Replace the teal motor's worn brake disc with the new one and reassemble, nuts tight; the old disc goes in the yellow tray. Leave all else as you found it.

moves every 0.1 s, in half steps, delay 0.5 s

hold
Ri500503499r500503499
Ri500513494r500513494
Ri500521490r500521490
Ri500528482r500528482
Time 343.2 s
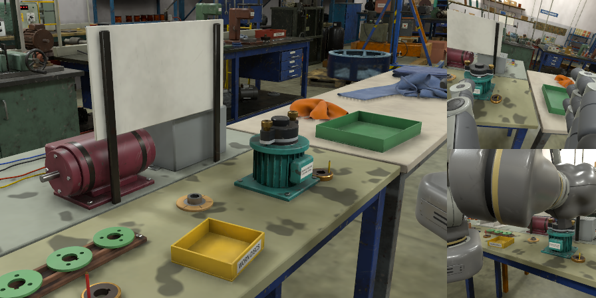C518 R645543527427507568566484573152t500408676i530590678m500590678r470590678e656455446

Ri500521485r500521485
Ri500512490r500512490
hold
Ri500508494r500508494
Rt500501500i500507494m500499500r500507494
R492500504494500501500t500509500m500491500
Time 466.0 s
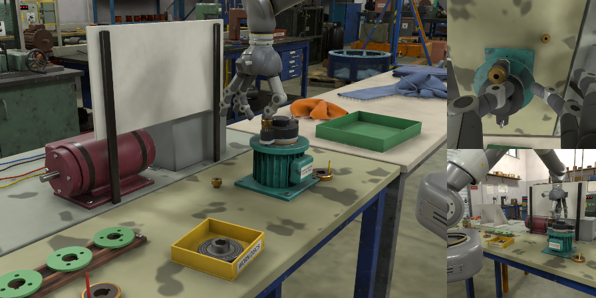C518 R526573545500600500422500562029t500473674i530594676m500526677r470595676e599475483

R461504488t500506499
R464502501t500507499
R475500516t500508498
R487500530t500508498
R501500538t500507498
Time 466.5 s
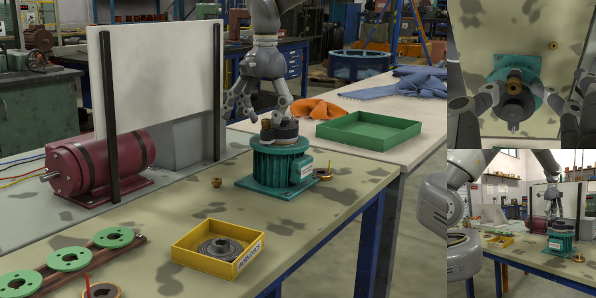C518 R525573536500600500422500562042t500461677i530594676m500526677r470595676e598473479

R516500542
R531502538
R540504530
R540504513t500495502
R534502495t500493502
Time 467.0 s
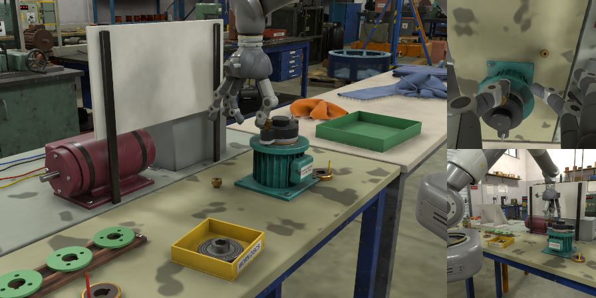C518 R517574538500600499422501562034t500469675i530594676m500526677r470595676e593478483

R526500479t500492502
R516500469t500492502e521478486
R503500460t500492502e514482485
R487500455t500494501
R468502456
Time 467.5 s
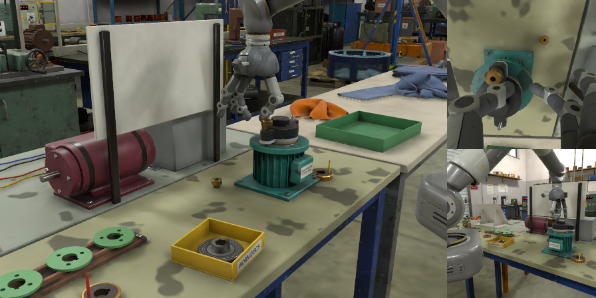C518 R525574546500600500422500562027t500475674i530594676m500526677r470595676e597476484

R460502470
R461502488t500505499
R466502502t500507499
R474500518t500508499
R486500529t500508499
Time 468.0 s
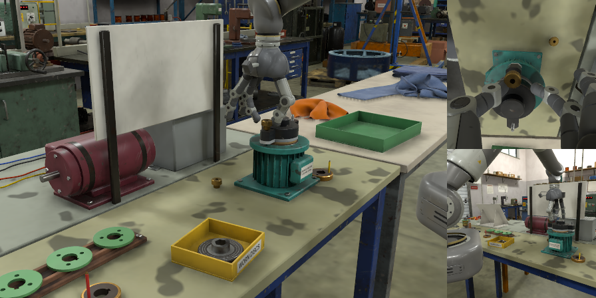C518 R527574538500600500421500562040t500462676i530594676m500526677r470595676e599472480

R501500538t500508499
R516500542t500506499
R531502538
R538504529t500497500
R537502511t500495501
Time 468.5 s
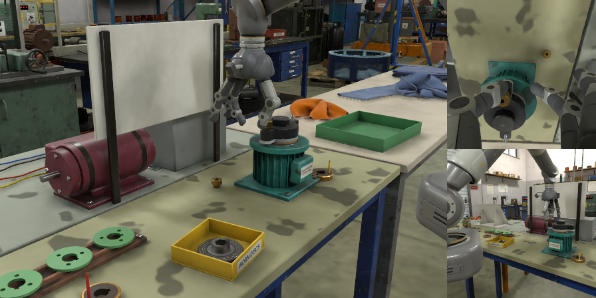C518 R517574537500600499422501562036t500466676i530594676m500526677r470595676e594477483

R534502495t500493501
R527500480t500493502
R518500469t500492502
R507500460t500492502
R498500453t500493501
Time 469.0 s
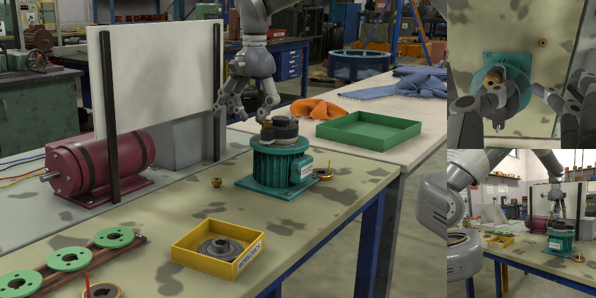C518 R524574546500600500422500562027t500476674i530594676m500526677r470595676e596477485

R497500458t500496501
R503500472
Rt500502500i500504498m500502500r500504498
Rt500504500i500515492r500515492
R501500498i500520489m500502501r500517491
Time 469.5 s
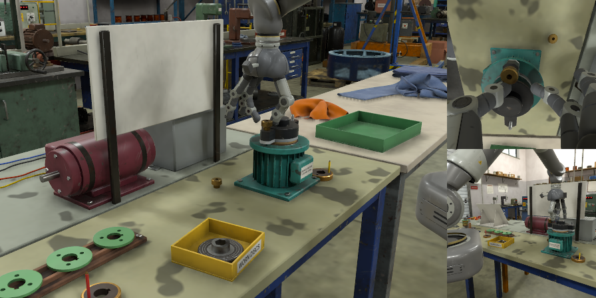C518 R529574539500600500421500562037t500466676i530594676m500526677r470595676e601472481

Ri500520488m500502501r500521487
Rt500504500i500519486m500497501r500519487
Rt500511500i500512490m500490500
R500500503t500508498i500505496m500488497r500505496
Rt500503500i500503498m500497500r500503498
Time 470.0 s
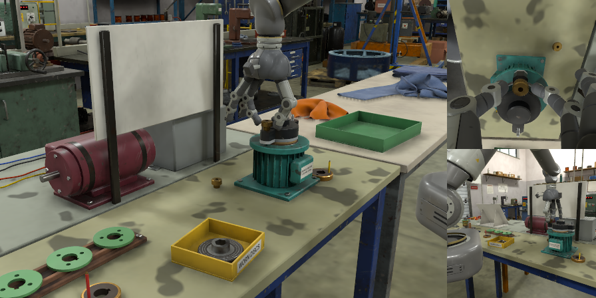C518 R529574535500600500421500562037t500468676i530606670m500528677r470606670e602470478

Rt500506498i500501500m500491497r500501500
Rt500518493i500496503m500474489r500496504
Rt500529487i500493506m500459478r500493506
Rt500531485i500493506m500457475r500493506
Rt500531486i500492506m500457476r500492506
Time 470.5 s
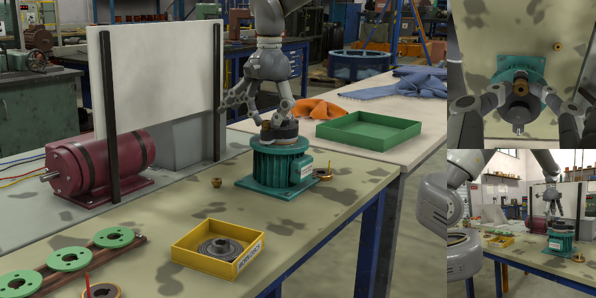C518 R529574535500600500421500562025t500474676i530623658m500522678r470623658e602470479

R500498500i500492506r500492506
Ri500492506r500492506
Ri500492505r500492505
R500498500500506500500i500492505r500493505
R500498500500544500500i500495503r500496502
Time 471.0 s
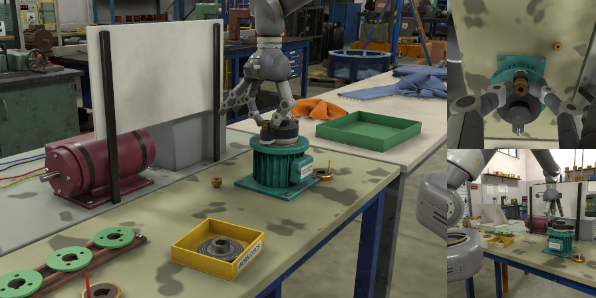C518 R529574535500600500421500562022t500475675i530618663m500520677r470618663e602470479

R500498500500582500500i500494503r500496502
R500498500500598500500r500501499
R500498500500602500500
R500498500500602500500i500495502
R500498500500602500500
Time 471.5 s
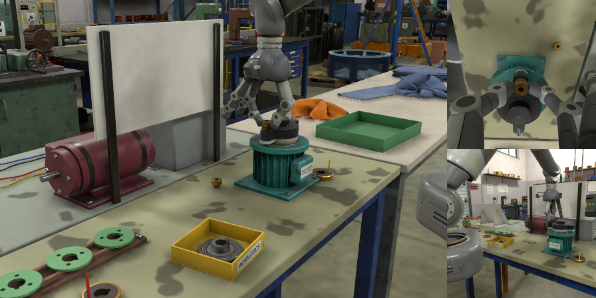C518 R529574535500600500426500567021t500476675i530606671m500520677r470607671e601470478

R500498500500602500500i500495502r500505497
R500498500500602500500e488500489
R500498500500602500500
R499498502500602500500
R499498502500602500500
